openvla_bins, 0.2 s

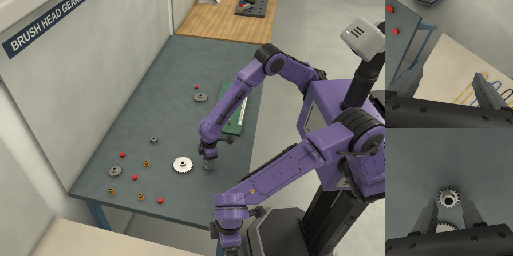R 70 149 1298, 1 70 71, 28 68 -68, 44. L 92 328 832, 1 70 71, 14 70 -70, 94. Base. Camera 1063, -1 -70 -71

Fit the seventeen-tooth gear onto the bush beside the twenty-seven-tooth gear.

129 132 132 128 128 128 120 128 128 128 128 128 128 255 128 128 128
